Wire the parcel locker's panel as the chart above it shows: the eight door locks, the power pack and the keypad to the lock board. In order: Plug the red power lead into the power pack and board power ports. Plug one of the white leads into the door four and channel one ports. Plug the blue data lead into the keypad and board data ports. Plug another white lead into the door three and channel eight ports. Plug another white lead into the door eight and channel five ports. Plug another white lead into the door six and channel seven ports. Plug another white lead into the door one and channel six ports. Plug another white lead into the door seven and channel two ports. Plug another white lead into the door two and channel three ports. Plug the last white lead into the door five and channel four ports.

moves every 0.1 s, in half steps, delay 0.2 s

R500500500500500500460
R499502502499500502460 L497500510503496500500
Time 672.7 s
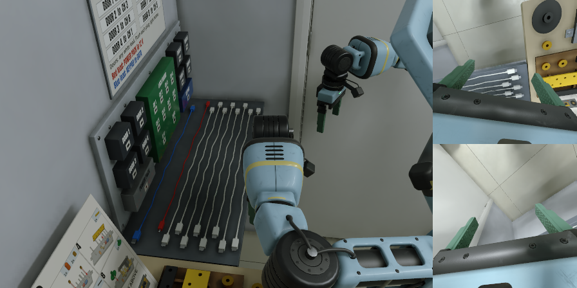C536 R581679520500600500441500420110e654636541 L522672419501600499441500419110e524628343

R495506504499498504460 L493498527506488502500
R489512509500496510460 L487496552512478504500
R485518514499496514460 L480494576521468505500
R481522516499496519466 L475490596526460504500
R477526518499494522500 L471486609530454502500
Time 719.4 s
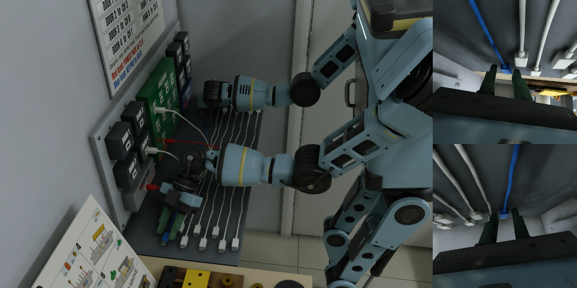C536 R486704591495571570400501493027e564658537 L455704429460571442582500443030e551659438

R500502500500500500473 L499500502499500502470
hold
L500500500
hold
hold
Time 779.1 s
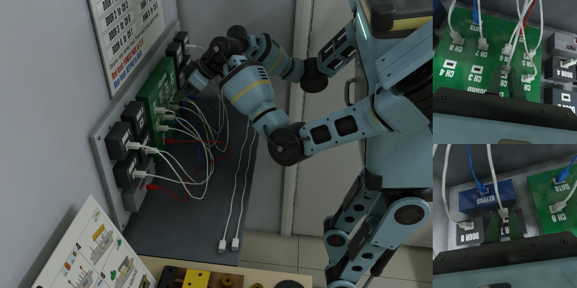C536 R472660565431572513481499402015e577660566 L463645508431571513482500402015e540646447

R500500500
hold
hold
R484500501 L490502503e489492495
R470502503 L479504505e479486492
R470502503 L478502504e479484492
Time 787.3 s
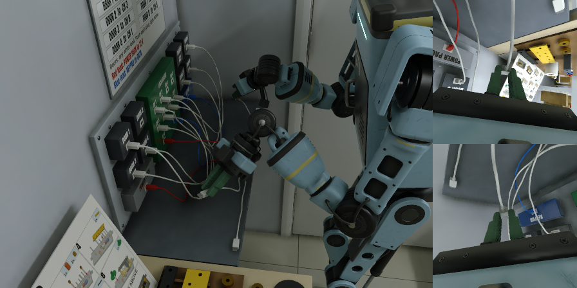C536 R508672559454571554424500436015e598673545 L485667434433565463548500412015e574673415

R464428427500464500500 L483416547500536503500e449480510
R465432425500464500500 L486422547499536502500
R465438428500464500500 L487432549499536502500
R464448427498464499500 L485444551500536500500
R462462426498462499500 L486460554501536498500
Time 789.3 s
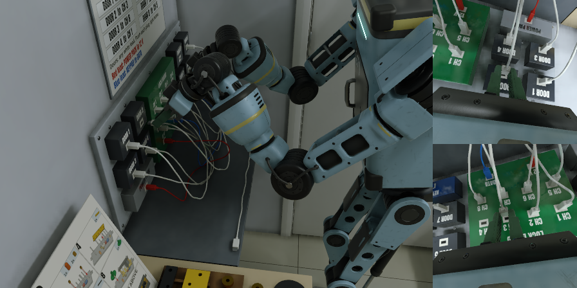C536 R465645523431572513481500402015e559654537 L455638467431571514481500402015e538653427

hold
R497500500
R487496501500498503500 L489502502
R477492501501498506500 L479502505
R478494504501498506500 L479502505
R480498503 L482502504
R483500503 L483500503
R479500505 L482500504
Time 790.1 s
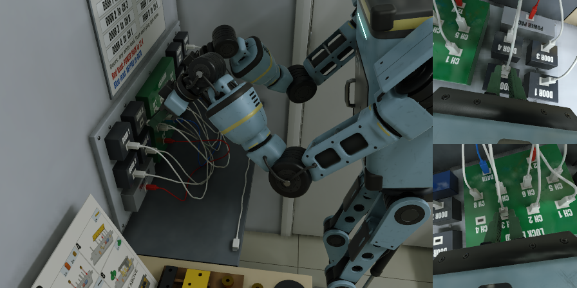C536 R461644523429570512483500402015e558652537 L452638467431571513481500402015e537651428

R474502506 L476502505
R471502506 L474502506
R476502505 L478502504
R478502504 L483502503
hold
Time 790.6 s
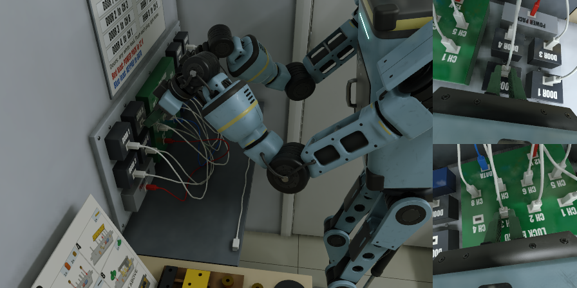C536 R458644524430571512483500401015e556650537 L449638468431572513481500402015e535649429

hold
R486502502 L490502503
R494502501499500504512 L496502502500500503512
R496502499 L497502500
hold
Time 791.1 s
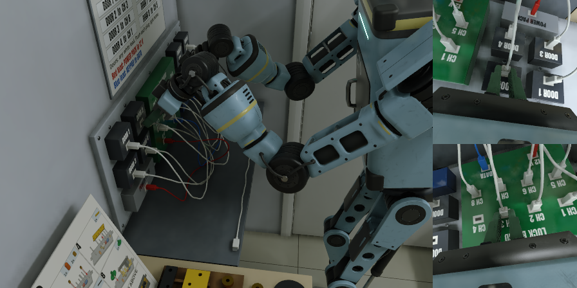C536 R458644524430571512483500402015e556650537 L448638468431571513481500402018e535649429

hold
R504498501
R510496500 L508496499
R520494500 L518494496
R539490504500504500500 L534490487500496500500
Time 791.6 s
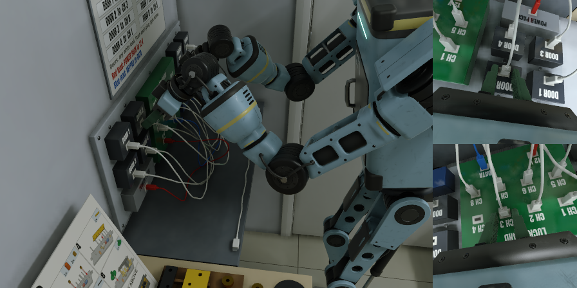C536 R458644524429570512483499402027e556651537 L448638468431571513481500402027e535649428

R558488512500512500500 L548488481500490500500
R572492530500520500500 L558492468500482500500
R582502547500526497500 L562502456500474500500
R584514558500532497500 L563512450500470500500
R584524561500534497500 L565522448498468499500
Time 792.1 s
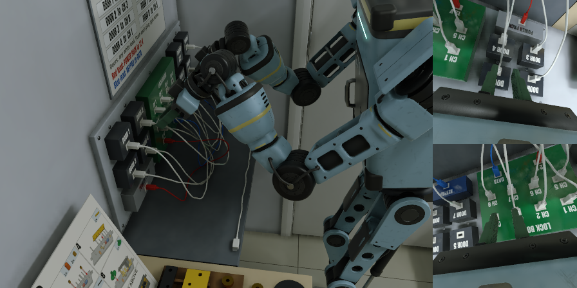C536 R473642528431570519473499404027e562656537 L460636462429571507491500400027e539653427

R582536561500534497500 L562538448498466499500e544536477
R576546562501534498500e561536524 L559550449500466500500
R573554560501532498500 L558562450500466500500
R573558560501532498500 L558566453498466499500e586542508
R572558561500532500500 L559568456498466499500e606540537
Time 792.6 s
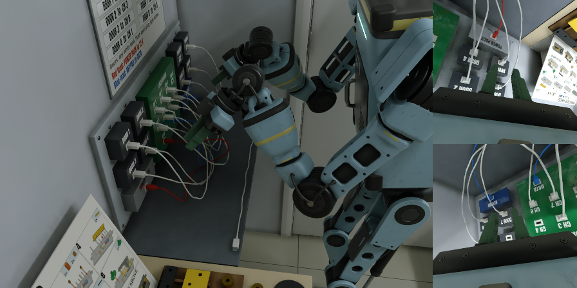C536 R494651544441571539445500417027e576666542 L477645448431571485521501402027e551663422

R572556561500532500500 L562568456500466500500e606534534
R573558560500532500500e580524481 L560570454498466499500e589526503
R572558557501532498500e580520474 L558568453498468499500e572520475
R569556555501532498500 L552566456500468500500e559514469
R564558556500532500500 L546570459500466500500e550510472
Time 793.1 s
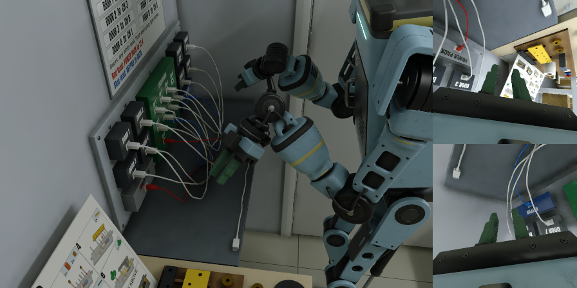C536 R514666561455571554423499436027e598674544 L493664436439571464551500414027e576673426

R549558552500534500500 L531564468500466500500e535504486
R534558549500534500500 L517562473500466500500e516502492
R520560544500536497500 L506562477500466500500e503500502
R512560541500536497500 L502562480501466498500e493500503
R508552537500534500500 L499556484501468498500e487498508
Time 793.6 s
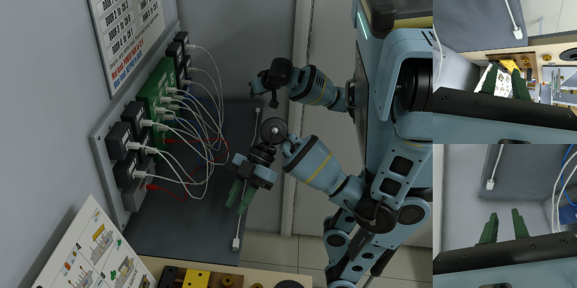C536 R528682575474571566407500464027e612675542 L502682426453571447575500434027e588675420

R510550534500532500500 L499552484500472500500e489498512
R507538525500524500500 L498538489500480500500e491498506
R504524515500514500500 L500524493500486500500e490498497
R501510508500506500500 L501512496e492500497
Le498500499
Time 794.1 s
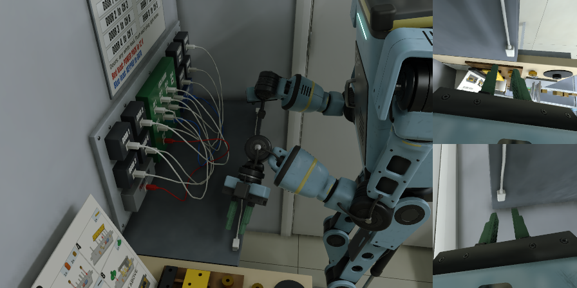C536 R530695584494571570400501491027e609675539 L502695422468571437589500455027e585675422

hold
R500498500
R501504498 L500504500
R498510499 L500510500
R498520499 L501520498e510502510
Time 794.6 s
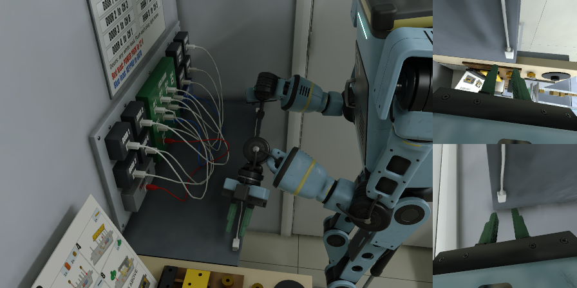C536 R530696584495571570400501493027e608675539 L502696422469571436590500457027e585675421

R498530499 L502530497
R498536499 L502536497
R498528499 L498528499
R498520499 L500520500
R500510500 L500510500
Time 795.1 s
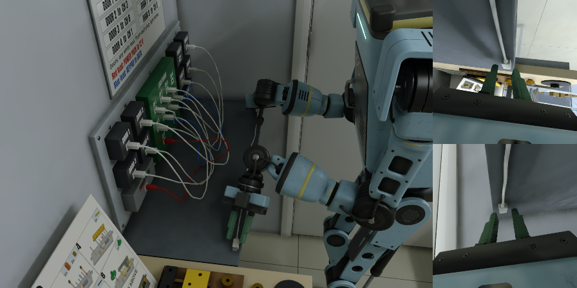C536 R530703584495571570400501493027e609676538 L502703421470571436590500457027e587675422

hold
hold
R500500500500500500473 L500500500501500498473
hold
hold
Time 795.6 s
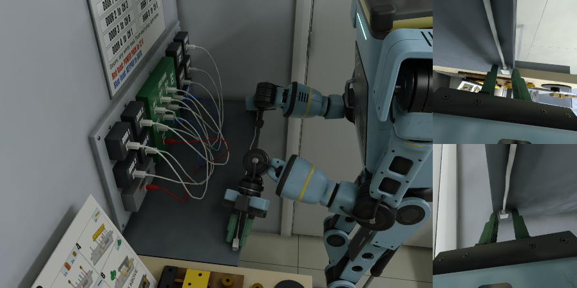C536 R530705584495571570400501493026e609676538 L502705421470571436590500457027e587675422

hold
R500498500 L499498502
R498492499500498500500 L500492503499502502500
R495484496500496500500 L500484507499504502500
R492470494502488501500 L497472515500510500500
R487454493503480502500 L492462524500518500500
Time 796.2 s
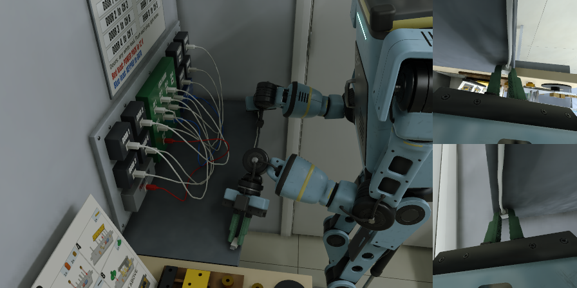C536 R530704584495571570400501492015e609676538 L502704421469571437590500456015e587675422

R481446496503474502500 L489454536500524500500
R474440496504468501500 L483450547498530499500
R471436496506466502500e503496537 L479448554498532499500
R469434495506464502500e502496541 L479448556500534500500
R467432491505464504500e495496538 L483446562502534501500e470496493
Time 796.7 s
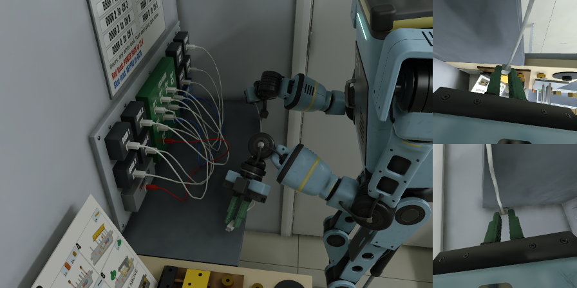C536 R525692582480569569404500472015e611676542 L500693430458571443580500440015e586675422

R466430485503464502500 L484446567500532500500e462496498
R464422482503464502500 L485444573500530500500e463492518
R464418479503464502500 L484444580500528500500e467488533
R463418476503464502500 L488444582500528500500e463486535
R461418475502464504500 L488442582500528500500e453482531
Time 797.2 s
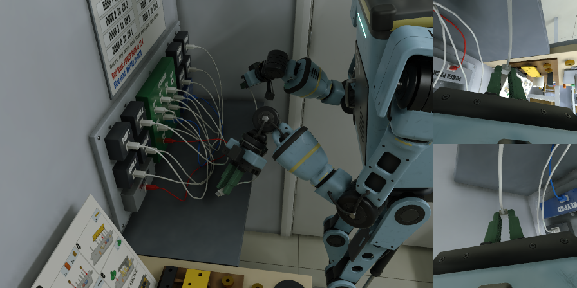C536 R516672579456566561419500441015e608674552 L495678447443571459558500419015e578674424

R463418473502464504500 L488444582500528500500e452480529
R464418474503464502500 L486442584500528500500e449476533
R464426474502464501500 L488442585501530498500e445472529
R464434472500464500500 L489442583501530498500e446468530
R466448465500464500500 L489444583500528500500e451464534
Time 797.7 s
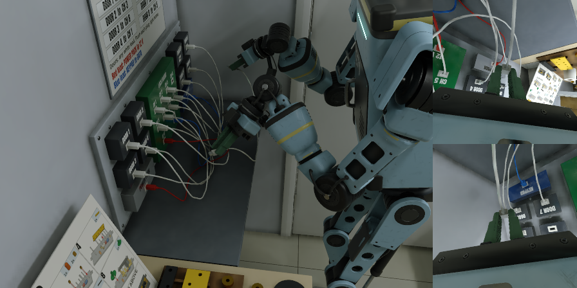C536 R506649572436563544444500417015e595670560 L491663470434570475535500406015e566668433

R465466463500464497500 L491448585502528501500e452462532
R458482470497468493500 L497456586503530500500e454464526
R448490477496476492500 L501466587501532498500e458464521
R433498491497484490500 L505476585501532498500e466468517
R420502502498490489500 L506484581503532500500e467470511
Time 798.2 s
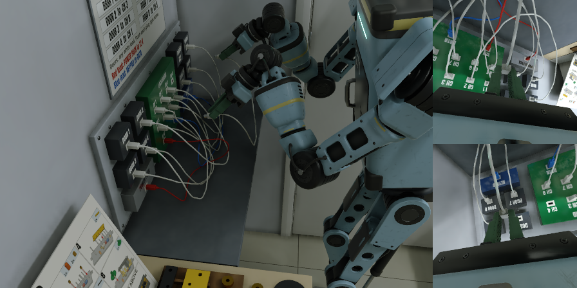C536 R496637564426565520474500404015e582664564 L489648493429571494508500400015e552658442

R420504509499496492500 L497494566503526500500e476476510
R429502513499500494500 L486496547502518501500
R450502511 L483498527
R471502506 L485500511
R487500501 L490502503
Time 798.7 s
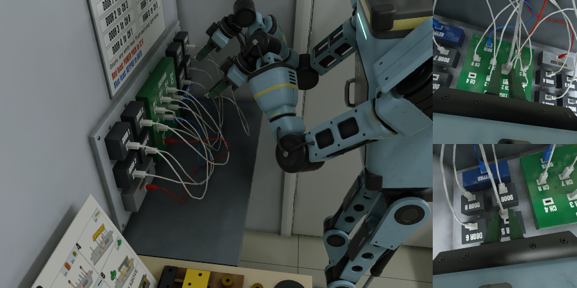C536 R476637564431571513482500402015e567655564 L489644512431571512483501401015e544651446

L497500500500502500500
R500500500
hold
hold
hold
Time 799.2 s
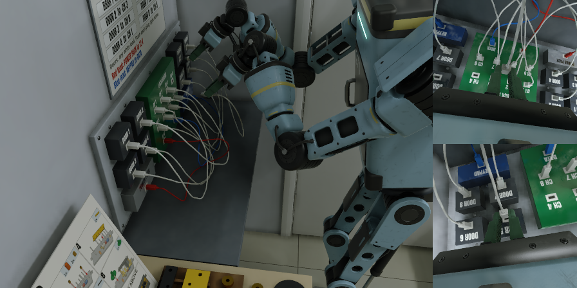C536 R472637565431571513482500402015e565653563 L487645514431571514481501402015e544650446

hold
hold
hold
hold
R489500502
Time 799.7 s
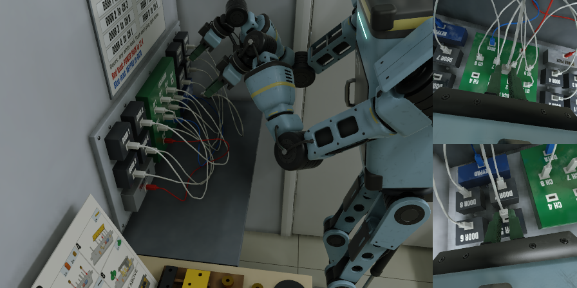C536 R472638565431571513482500402015e565653563 L487645514431571514481501402015e544650446

R479500502
R479500502
R482500502
R482500504
R482500504
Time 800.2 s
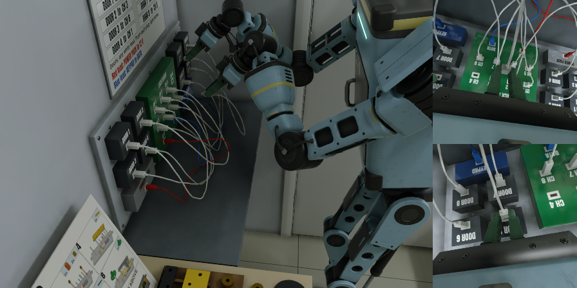C536 R469638565431571513482500402015e563652563 L487645514431571514481501402015e544650446

R476502505
R474502506
R478502504
R482502504
hold
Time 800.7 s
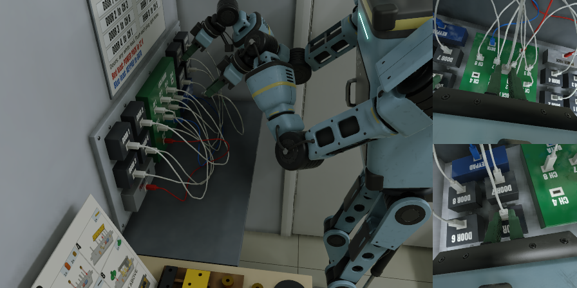C536 R466638566432572513482500402015e561649563 L487644514430571514481501402015e544650446

hold
R489502502
R494502501499500504512
R496502502
hold
hold
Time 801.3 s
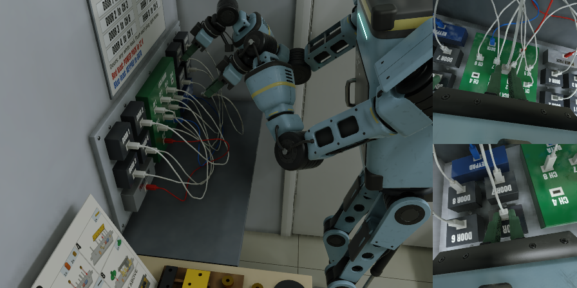C536 R465638566431572512482500402023e561650563 L487645514431571514481501402015e544650446

R504498498
R511496498
R520492497502502501518
R536486498502504504500
R550484499503508507500
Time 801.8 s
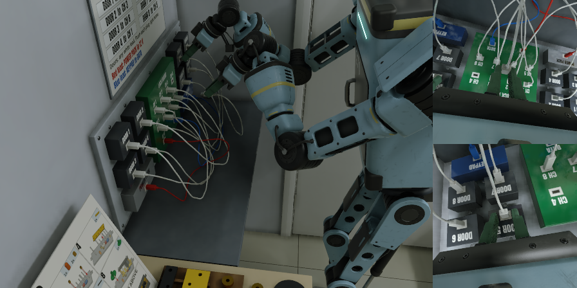C536 R467637566431571513482500402027e562650563 L487645514431571514481501402015e544650446

R562486503503514512500
R567494506504518518500
R569508513504518518500
R564520517504514515500
R539516511503508510500 Le474486484
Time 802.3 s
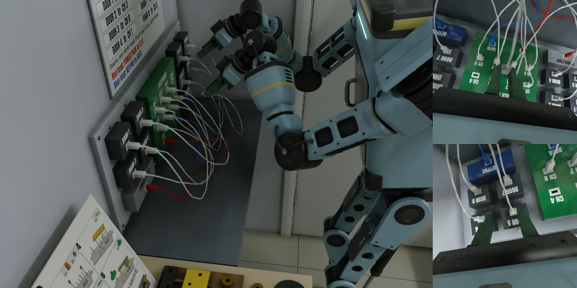C536 R482634566425562523470500405045e571657563 L487645514431571514481501402015e544650446

R513506502 L500498500e451470469
Le444462465
L498500499e447458467
L499500502501500498500e451454469
Le453448473
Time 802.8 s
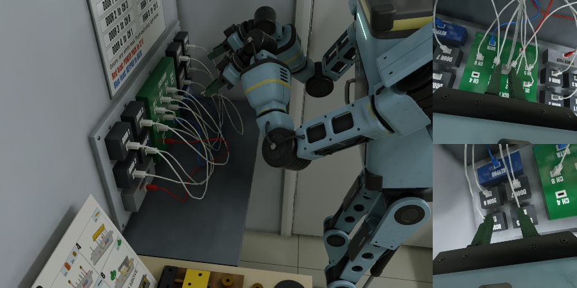C536 R489637568423558528465500406045e581664564 L487645514430570513481500402015e535645441

L500500500e454446475
Le458444477
L500498500e462440480
Le466436483
L502498501e471434486
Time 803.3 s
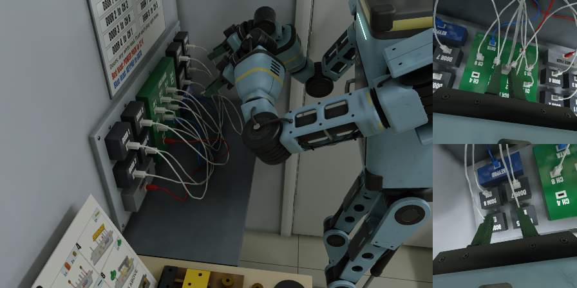C536 R489637568423558528465500406045e581664564 L487645514431571513482501402015e523631433

R518522506500502500500 Le479450492
R546548516502502504500 L500498503
R562562520 L502502514
R562558520501500506500 L507496532
R547546514501500506500 L510496551
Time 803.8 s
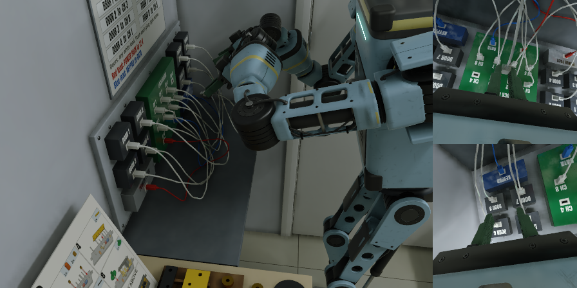C536 R495644570423556529465500406045e589667564 L487645514431571513481501402015e516618431

R529532508 L511500567
R514516505 L500500572e521484567
L484500563e518480557
L462500546e514482542
R500502500 L439502530e509484529
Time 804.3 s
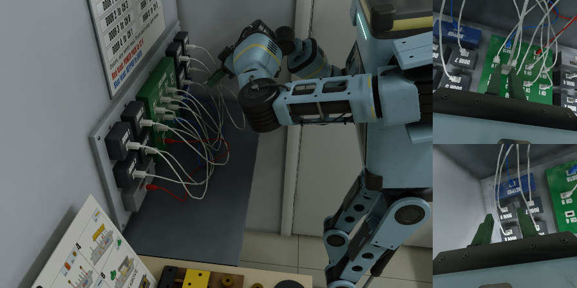C536 R505653573421554530465500406045e608671565 L488644530431571513482500402015e520616445

L430500519
L432502513
L444500509
L462500505
L482500502
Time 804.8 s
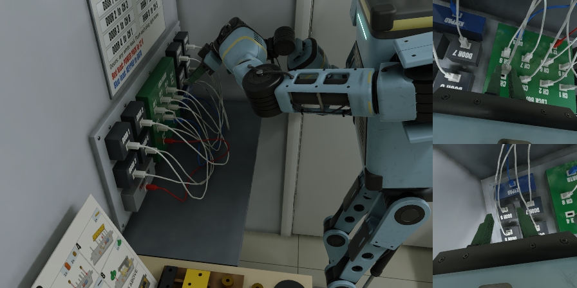C536 R505653573421554530465500407045e609671565 L472645537431571513482500402015e523611454

L493500500
hold
hold
hold
hold
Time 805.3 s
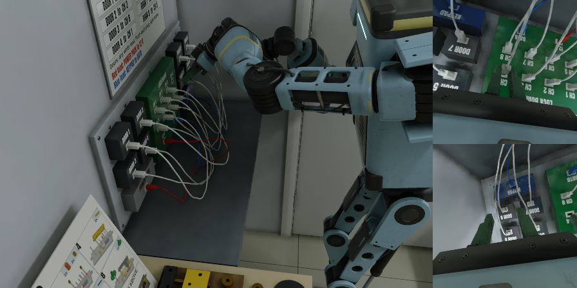C536 R505653573421554530465500406045e609671565 L468645538431571514481501402015e524610455

hold
hold
hold
hold
L486504502
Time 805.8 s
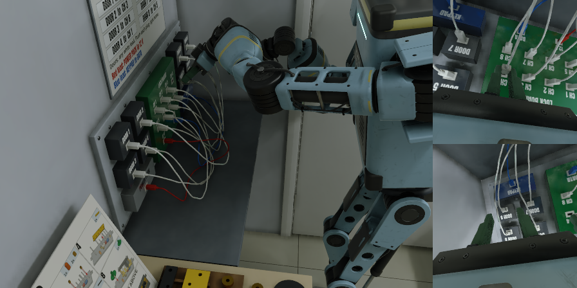C536 R505653573421554530465500406045e609671565 L468645538431571514481501402015e524610455

L472506505
L474504506
L482500504
L485500504
L483500503e501484508
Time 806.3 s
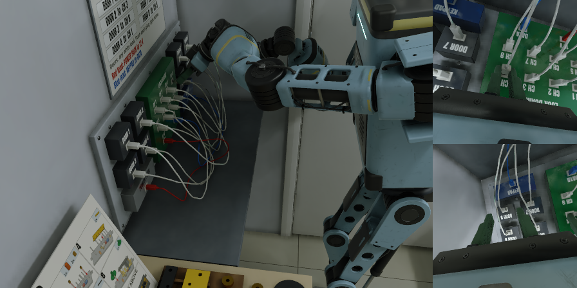C536 R505653573421554530465500406045e609671565 L463646539431571513481501402015e525609457

L486500502
hold
hold
hold
hold
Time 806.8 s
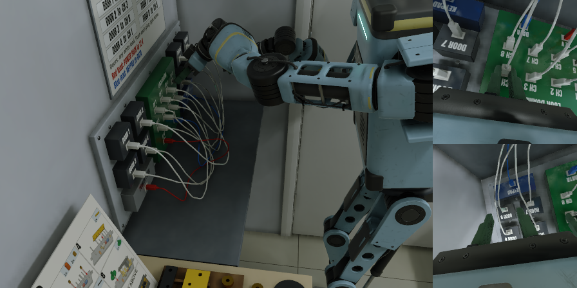C536 R505653573421554530465500406045e609671565 L462646539431572513482500402015e526607459

hold
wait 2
Le498490499
Le496482499
L489500502
L486500502e497488498
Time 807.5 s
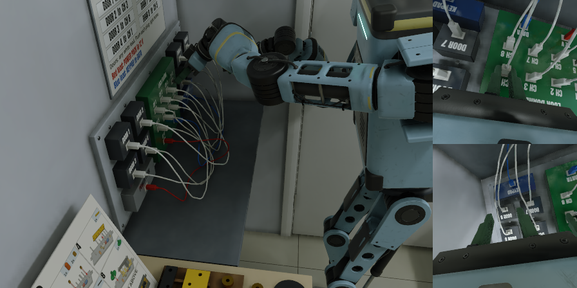C536 R505653573421554530465500406045e609671565 L462646539431572513482500402015e525606459

L482500504504500505500e498492499
L478500504e500498500
L478500504503502507500e503500502
L482500502e502500501
hold
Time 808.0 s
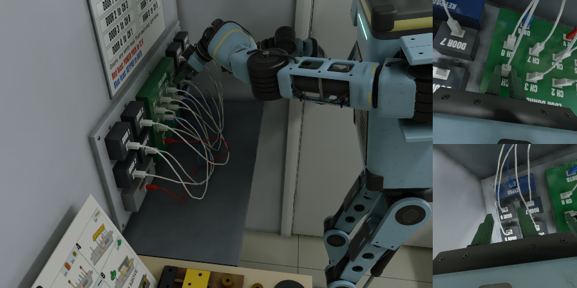C536 R505653573421554530465500406045e609671565 L461646539431571514482501402015e525604459

R496504502500500500500
hold
L483500503
L489500502
L494500501502500504512
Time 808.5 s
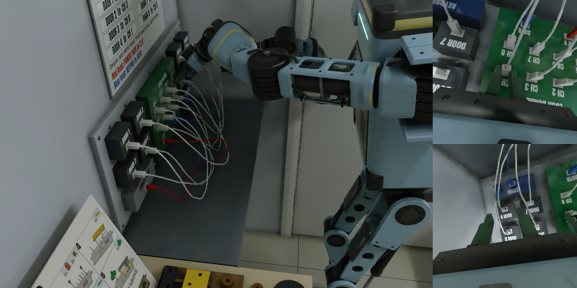C536 R505653573421554530465500406045e609671565 L461646539431571514481501402015e525604459

R497502500 L497500500
hold
hold
hold
L506496499
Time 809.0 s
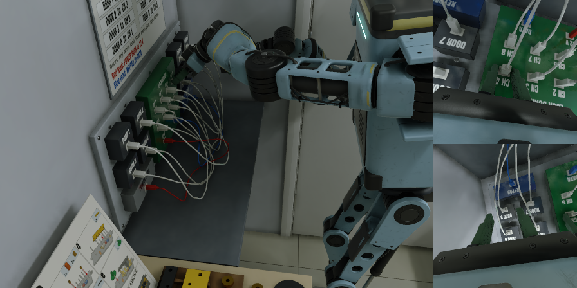C536 R504653573421554530465500406045e609671565 L460646539430570515481502402027e524604458

L515492496500500500503
L535488493
L556486491
L575488488
L587492486500500500515e485502472
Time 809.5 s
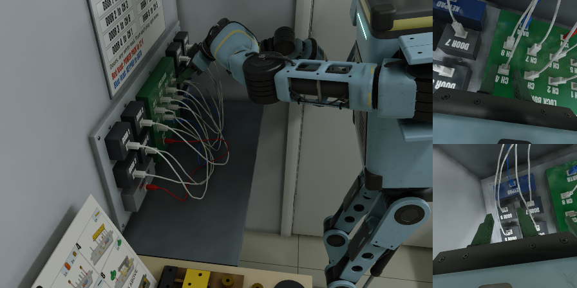C536 R504653573421554530465500406045e609671565 L466644538429569515481502402030e523604455

L586498476e485504472
L577502464500500503500e486508468
L556512446501498506500e483514456
L533518427500498507500
L513524413499500509500
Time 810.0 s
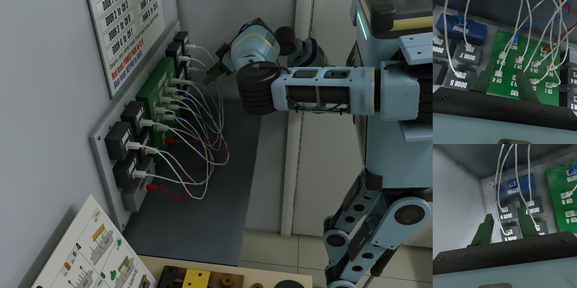C536 R505653573421554530465500406045e609671565 L488643531428568516481502402045e519606446

L503524404499500512500
L498526400501498513500e485512411
L500526401502498511500e491508410
L499524406500500510500e496508413
L499524413500500510500e498510420
